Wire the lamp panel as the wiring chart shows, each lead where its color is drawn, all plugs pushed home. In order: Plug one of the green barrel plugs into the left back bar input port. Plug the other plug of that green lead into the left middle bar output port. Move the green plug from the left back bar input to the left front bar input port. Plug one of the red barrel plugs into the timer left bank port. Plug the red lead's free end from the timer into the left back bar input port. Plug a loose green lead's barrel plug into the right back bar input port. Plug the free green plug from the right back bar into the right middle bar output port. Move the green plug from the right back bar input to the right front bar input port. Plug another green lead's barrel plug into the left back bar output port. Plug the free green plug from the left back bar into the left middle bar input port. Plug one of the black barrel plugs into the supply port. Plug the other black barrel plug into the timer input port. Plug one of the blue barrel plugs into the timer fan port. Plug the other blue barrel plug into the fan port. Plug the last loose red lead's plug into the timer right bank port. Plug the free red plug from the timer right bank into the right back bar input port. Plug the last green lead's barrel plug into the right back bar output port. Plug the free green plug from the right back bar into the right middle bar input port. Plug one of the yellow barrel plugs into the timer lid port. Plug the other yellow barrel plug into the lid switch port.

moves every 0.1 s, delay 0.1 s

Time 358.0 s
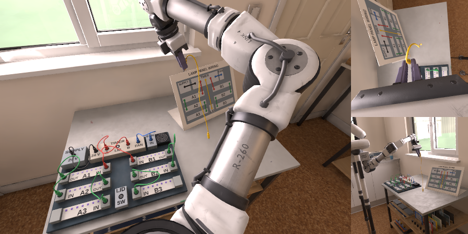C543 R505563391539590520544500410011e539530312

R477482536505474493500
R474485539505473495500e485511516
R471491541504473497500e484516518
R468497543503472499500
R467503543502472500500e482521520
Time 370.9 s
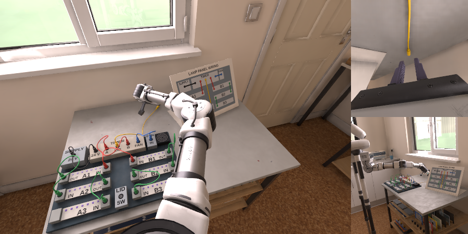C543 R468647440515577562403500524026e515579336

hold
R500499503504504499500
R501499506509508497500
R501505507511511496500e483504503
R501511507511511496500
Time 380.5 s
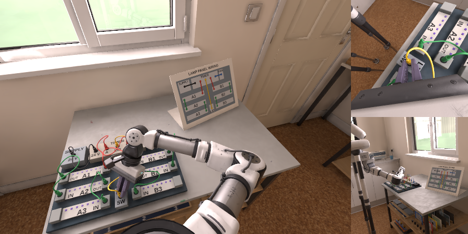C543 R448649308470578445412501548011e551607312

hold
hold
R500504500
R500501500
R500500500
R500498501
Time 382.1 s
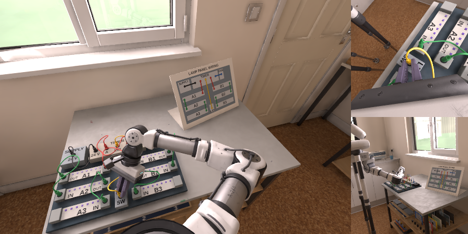C543 R448649308471578445412501548011e551606312

hold
hold
hold
R501497502
R502493505500500501500
R503488508501500501500
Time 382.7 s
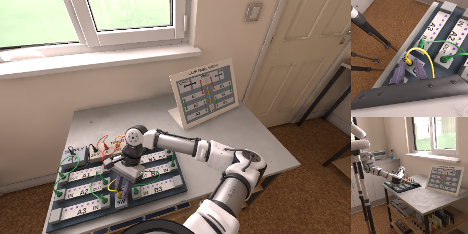C543 R448649308471578445412501548026e551606312

R505484510
R506476513502500499500
R507469515503500498500e502479507
R506462518504500497500e500471510
R506459520506500497500e498468511
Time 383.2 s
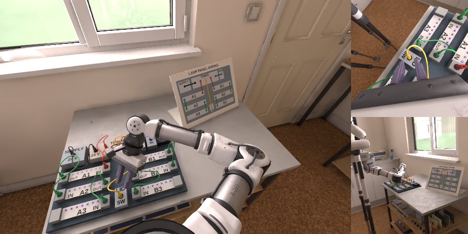C543 R450638314471580448412500548026e552600313

R506459526507500496500e496466512
R506463531508500495500e494467512
R506469540509500495500e491467512
R508476546510500495500e490471511
R509484553510500495500e488476510
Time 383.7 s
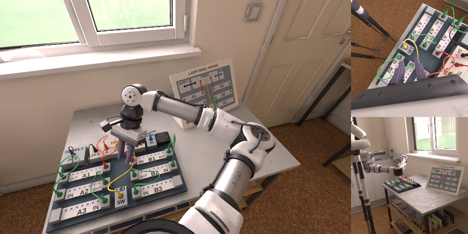C543 R453619329477588459412500548026e550583319

R509490557509500495500e485481511
R509493554509500495500e485483510
R508496546508500495500e487486509
R506499536506500497500e489491507
R505499527504500498500
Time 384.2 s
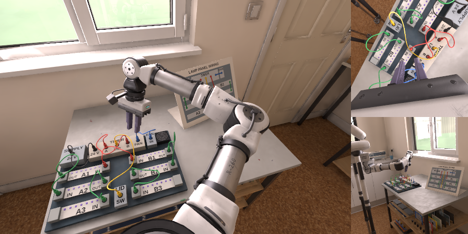C543 R458611355485595473412500548026e543572324

R503501515503500498500
R501500506502500499500
hold
hold
hold
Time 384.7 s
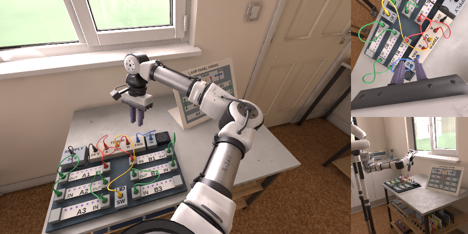C543 R459612363487597477412500548026e541571326

hold
hold
hold
hold
hold
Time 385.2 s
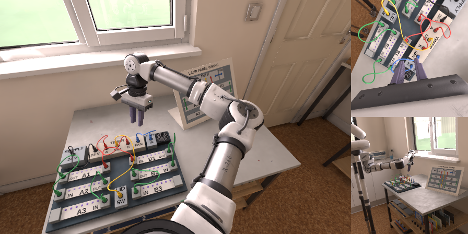C543 R459612362487597477412500548026e541571326

hold
hold
hold
hold
hold
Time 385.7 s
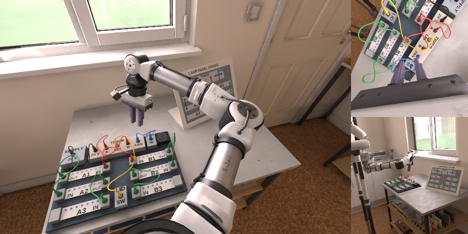C543 R459612362487597477412500548026e541571326

done
